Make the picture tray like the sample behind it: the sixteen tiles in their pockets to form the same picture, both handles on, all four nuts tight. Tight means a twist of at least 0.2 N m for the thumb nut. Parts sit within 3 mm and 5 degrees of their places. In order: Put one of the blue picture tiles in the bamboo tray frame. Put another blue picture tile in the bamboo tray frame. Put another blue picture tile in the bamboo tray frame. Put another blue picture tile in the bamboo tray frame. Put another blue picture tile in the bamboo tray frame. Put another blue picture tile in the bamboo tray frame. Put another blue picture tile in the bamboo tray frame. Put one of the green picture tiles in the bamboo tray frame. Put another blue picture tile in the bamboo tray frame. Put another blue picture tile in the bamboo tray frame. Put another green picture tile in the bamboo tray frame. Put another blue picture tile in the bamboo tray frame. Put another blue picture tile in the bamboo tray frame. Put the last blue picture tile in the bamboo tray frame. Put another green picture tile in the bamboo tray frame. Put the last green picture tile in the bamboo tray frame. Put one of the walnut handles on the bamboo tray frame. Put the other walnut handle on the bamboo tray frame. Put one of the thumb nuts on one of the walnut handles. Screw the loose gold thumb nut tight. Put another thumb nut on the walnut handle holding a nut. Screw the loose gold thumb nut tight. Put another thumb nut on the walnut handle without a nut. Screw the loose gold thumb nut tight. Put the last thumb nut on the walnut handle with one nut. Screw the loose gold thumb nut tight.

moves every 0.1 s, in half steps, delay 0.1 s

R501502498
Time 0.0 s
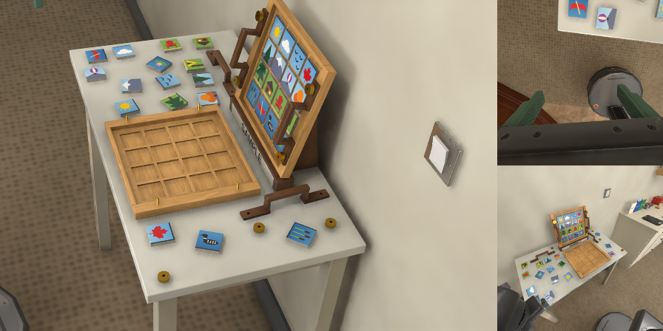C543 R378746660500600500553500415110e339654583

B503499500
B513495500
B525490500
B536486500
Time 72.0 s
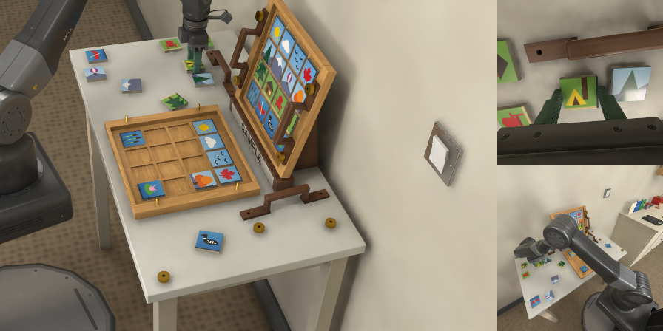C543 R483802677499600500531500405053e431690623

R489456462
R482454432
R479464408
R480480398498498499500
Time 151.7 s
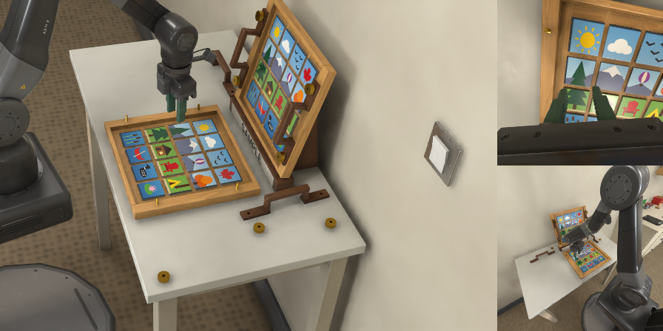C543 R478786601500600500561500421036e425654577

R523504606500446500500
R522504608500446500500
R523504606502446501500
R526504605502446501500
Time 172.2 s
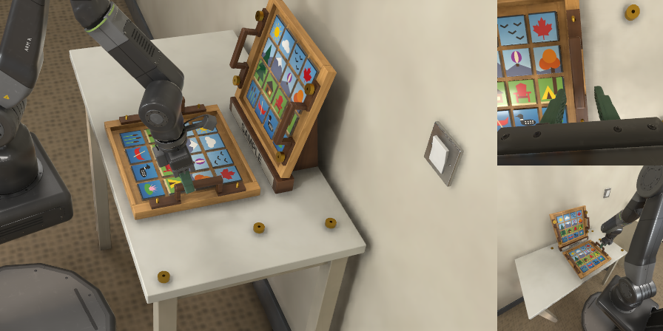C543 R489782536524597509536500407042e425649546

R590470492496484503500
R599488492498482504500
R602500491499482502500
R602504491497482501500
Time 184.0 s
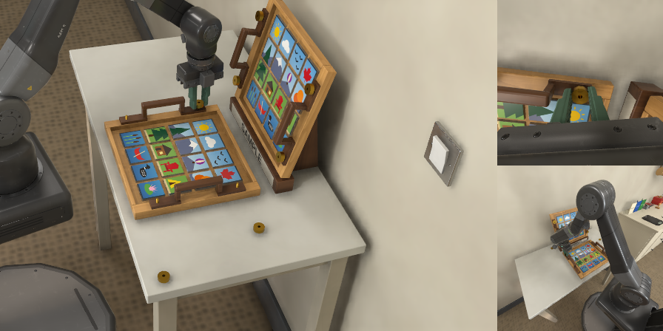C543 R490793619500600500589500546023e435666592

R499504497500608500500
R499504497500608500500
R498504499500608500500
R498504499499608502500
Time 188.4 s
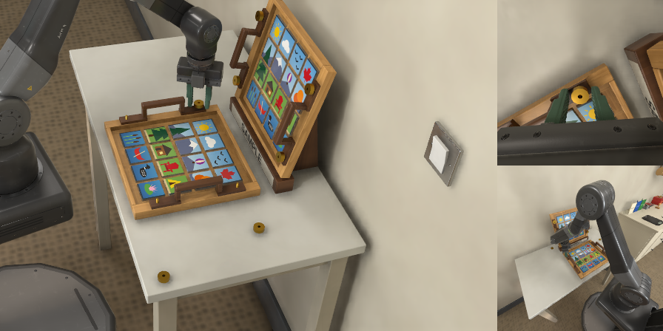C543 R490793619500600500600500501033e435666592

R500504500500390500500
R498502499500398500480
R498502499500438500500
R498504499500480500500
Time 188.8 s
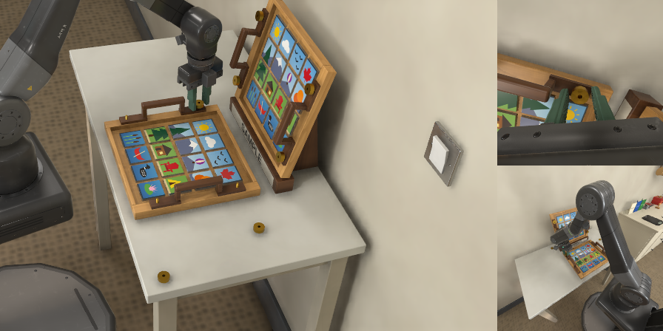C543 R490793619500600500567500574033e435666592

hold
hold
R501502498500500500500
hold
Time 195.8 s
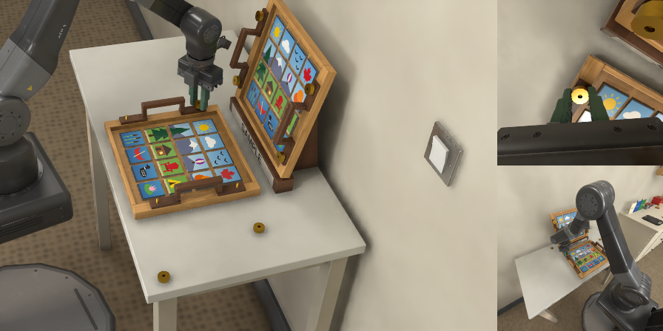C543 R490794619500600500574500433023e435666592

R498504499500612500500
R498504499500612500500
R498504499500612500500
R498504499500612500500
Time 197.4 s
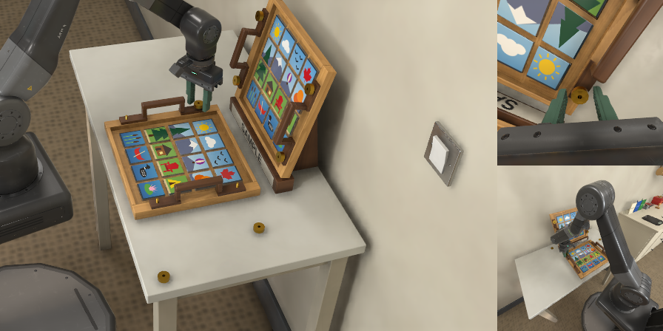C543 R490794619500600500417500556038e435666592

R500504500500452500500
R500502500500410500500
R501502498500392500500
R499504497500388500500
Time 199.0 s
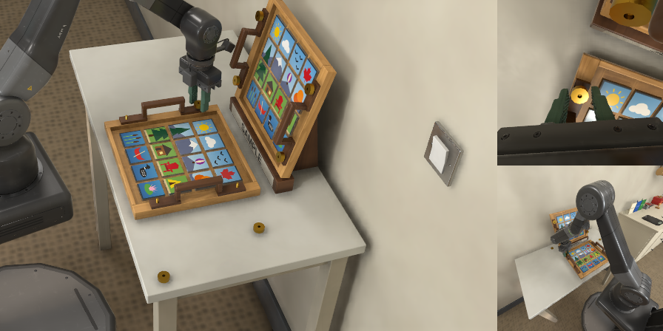C543 R490794619500600500578500437033e435666592

R500504500500390500500
R498504499500388500500
R498502499500388500500
R498502499500388500500
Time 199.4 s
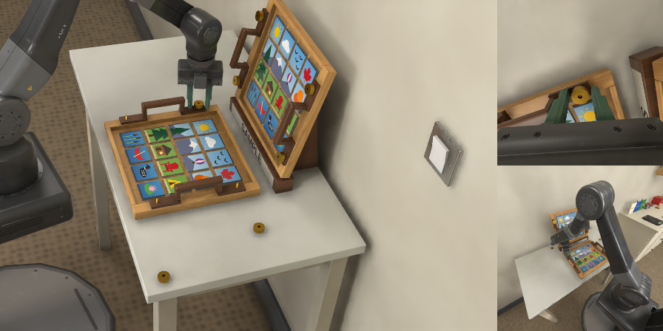C543 R490794619500600500598500517033e436666592

R500504500500388500500
R500504500500396500480
R498502499501436498500
hold
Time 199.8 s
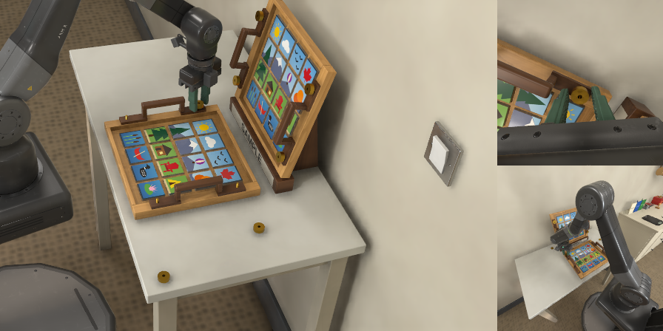C543 R490794619500600500557500582033e436666592

R501504498500498500500
R501504498
hold
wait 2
R501504498500548500500
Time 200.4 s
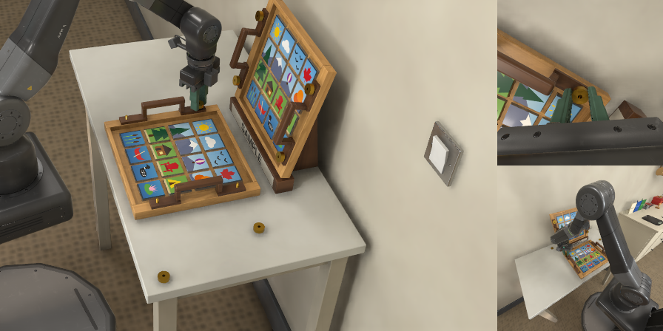C543 R490794619500600500554500584023e435666592

R501504498500596500500
R501504498500612500500
R501504498500612500500
R499504497500612500500
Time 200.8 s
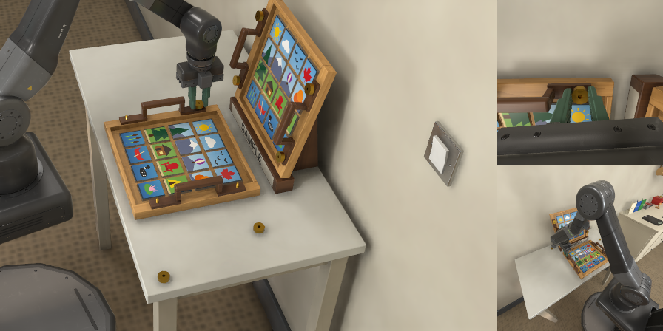C543 R490794619500600500595500532023e435666592

R499504497500614500500
R499504497500614500500
R499504497500614500500
R499504497500614500500
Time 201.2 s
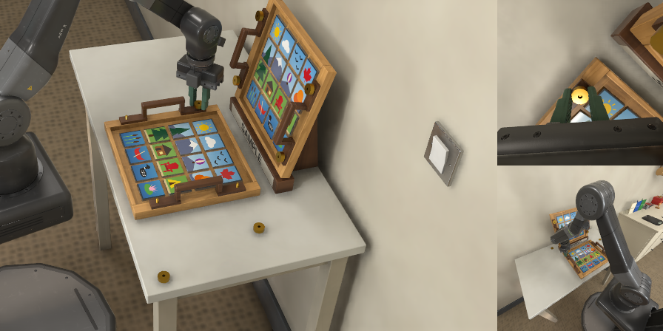C543 R490794619500600500586500449023e435666592

R499504497500614500500
R498504499500612500500
R498504499500612500500
R498504499499612502500
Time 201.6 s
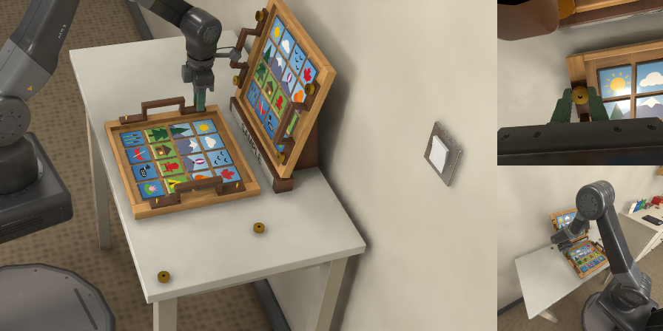C543 R490794619500600500517500401023e435666592

R498504499499612502500
R498504499500612500500
R498504499500612500500
R498504499500612500500
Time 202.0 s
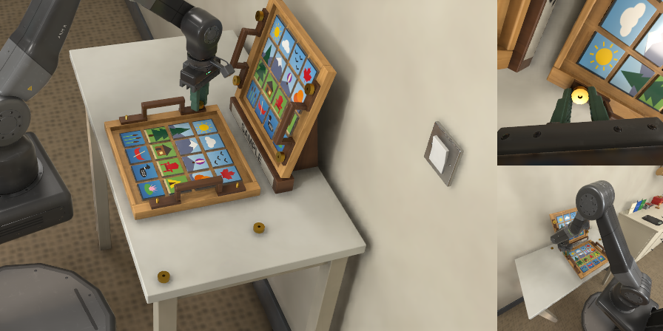C543 R490794619500600500436500423023e436666592

R498504499500612500500
R498504499500610500500
R500504500500610500500
R500504500500612500500
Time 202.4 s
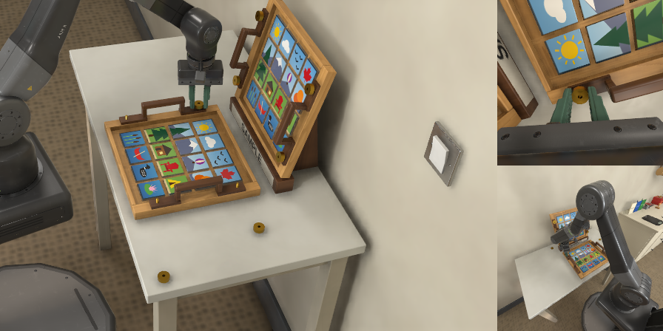C543 R490794619500600500400500498023e436666592

R500504500500604500514
R500504500500564500510
R500504500500522500500
hold
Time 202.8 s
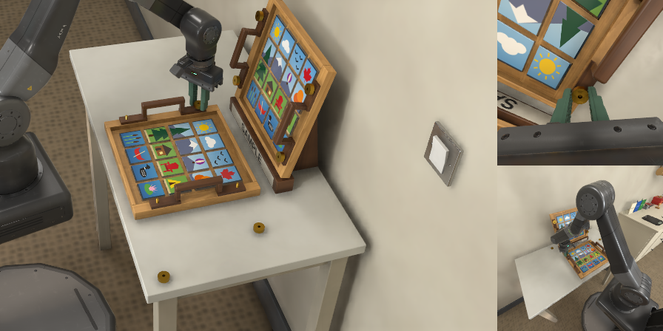C543 R490794619500600500417500556025e435666592

hold
R498504499
R498504499500492500500
R498504499500452500500
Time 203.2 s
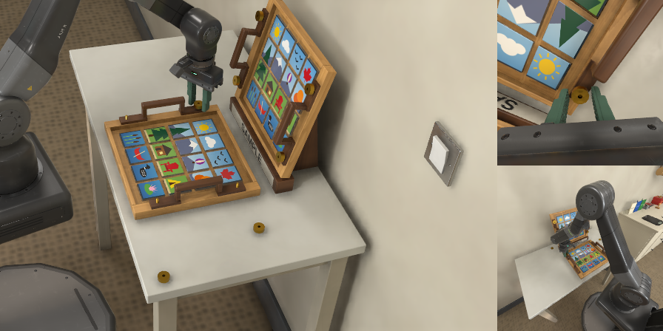C543 R490794619500600500417500555033e436666592

R500502500500408500500
R500502500500390500500
R498504499500388500500
R498504499500388500500
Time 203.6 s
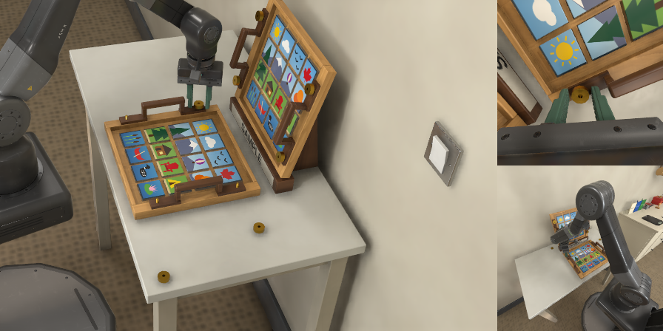C543 R490794619500600500400500490033e436666592

R498504499500388500500
R500504500500386500500
R501502498500386500500
R499502497500388500500
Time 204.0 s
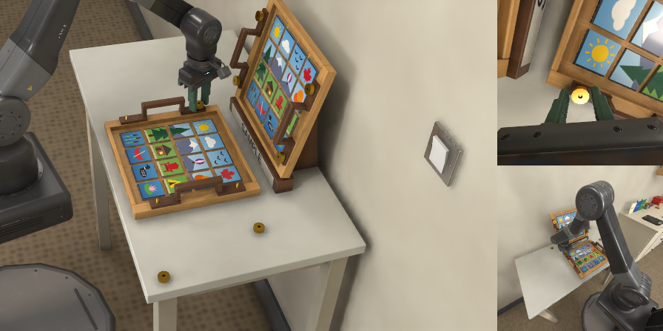C543 R490794619500600500444500417033e436666592

R498504499500388500500
R498504499500388500500
R500504500500388500500
R500502500500388500500
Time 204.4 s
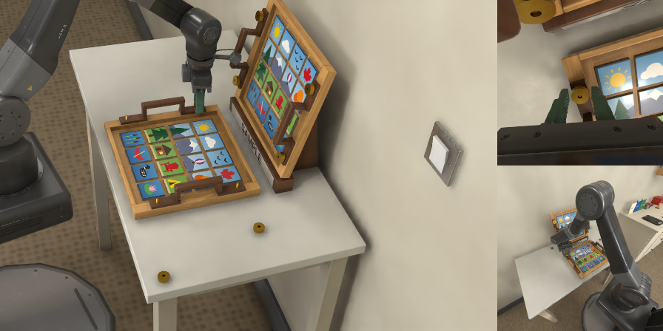C543 R490794619500600500526500403033e436666592

R498504499500386500500
R498504499500386500500
R498502499500388500500
R500502500500388500500
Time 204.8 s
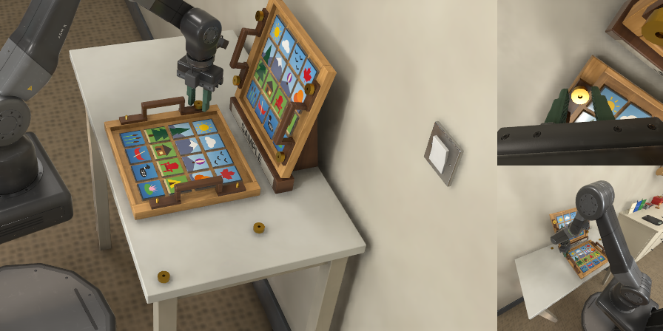C543 R490794619500600500591500458033e436666592

R500504500500388500500
R499504497500388500500
R499502497500386500500
R500502500500386500500
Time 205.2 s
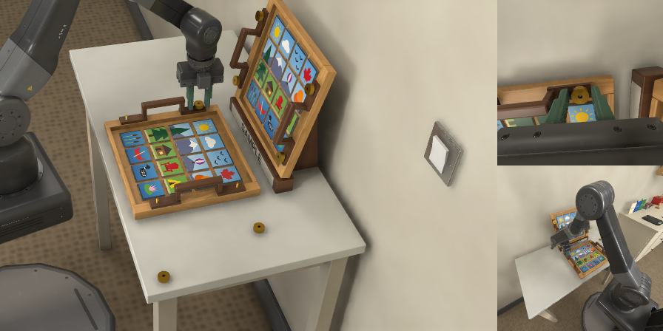C543 R490794619500600500591500542033e436666592

R500504500500396500480
R498504499500436500500
R498504499500478500500
hold
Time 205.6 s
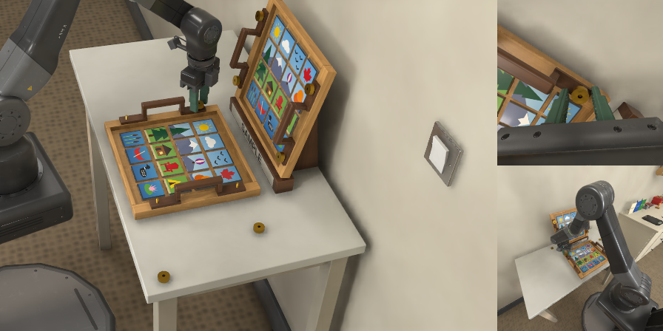C543 R490794619500600500550500587033e436666592

hold
hold
hold
hold
R500502500501548498500
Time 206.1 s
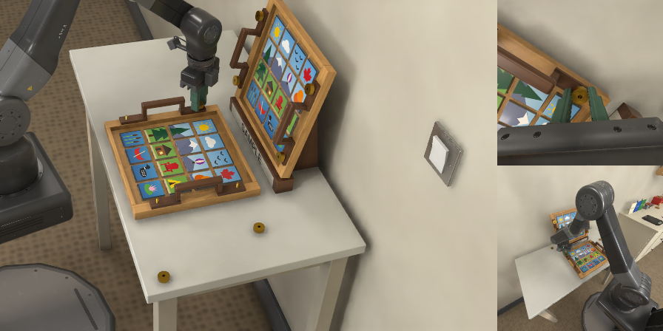C543 R490794619500600500550500587023e436666592

R500504500501596498500
R500504500500612500500
R498504499500612500500
R498504499500612500500
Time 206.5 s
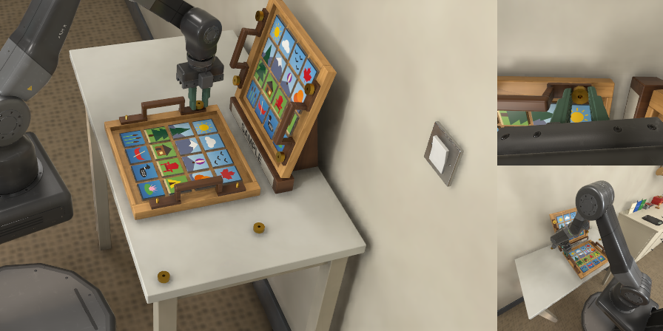C543 R490794619500600500594500535023e436666592

R498504499500614500500
R498504499500614500500
R498504499500612500500
R498504499500612500500
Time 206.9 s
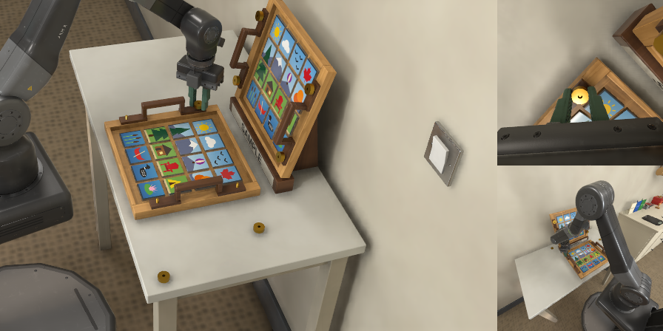C543 R490794619500600500587500451023e436666592

R498504499500614500500
R498504499500614500500
R498504499500612500500
R498504499500612500500
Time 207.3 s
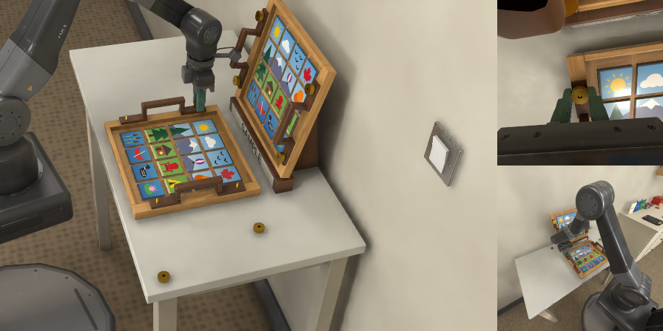C543 R490794619500600500519500402023e436666592

R498504499500614500500
R498504499500614500500
R498504499500612500500
R498504499500612500500
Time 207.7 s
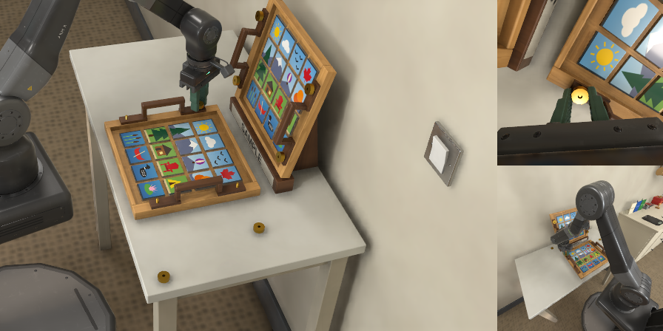C543 R490794619500600500437500422023e436666592

R498504499500612500500
R498504499500612500500
R498504499500614500500
R498504499500614500500
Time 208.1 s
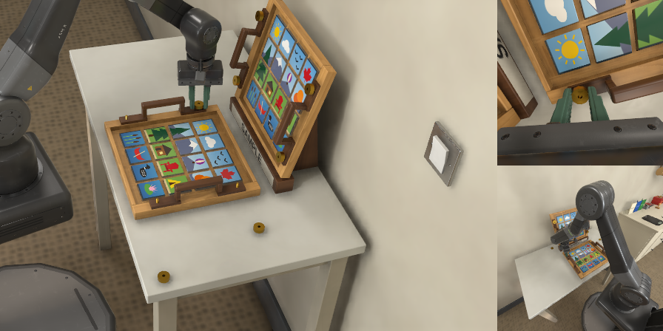C543 R490794619500600500400500497023e436666592

R498504499500604500514
R500504500500564500510
R500504500500522500500
hold
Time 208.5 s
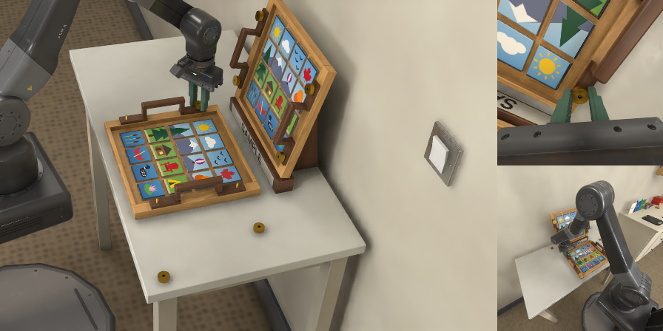C543 R490794619500600500417500555023e436666592

hold
R498502499
R498502499500492500500
R498502499500456500500
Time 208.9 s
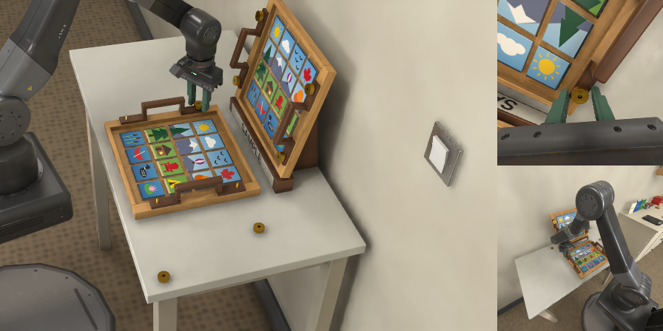C543 R490794619500600500416500555033e436666592

R500504500500418500500
R500504500500402500500
R499504497500400500500
R499502497500398500500
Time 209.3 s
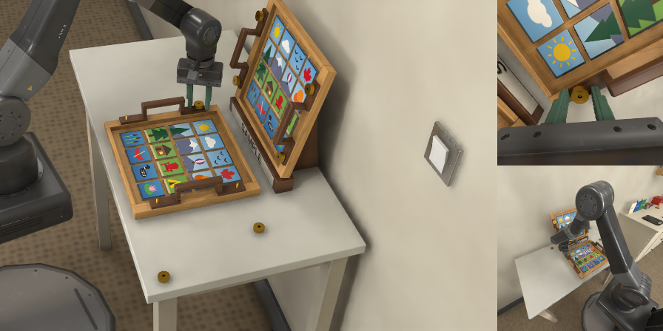C543 R490794619500600500400500497033e436666592

R500502500500398500500
R500504500500398500500
R498504499500398500500
R498504499500398500500
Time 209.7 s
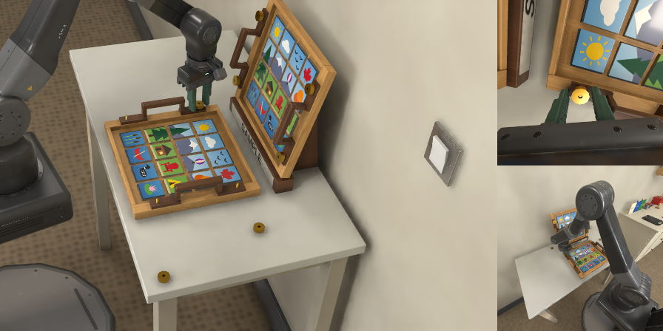C543 R490794619500600500432500427033e436666592

R498502499500398500500
R500504500499398502500
R500504500500398500500
R498504499500400500500
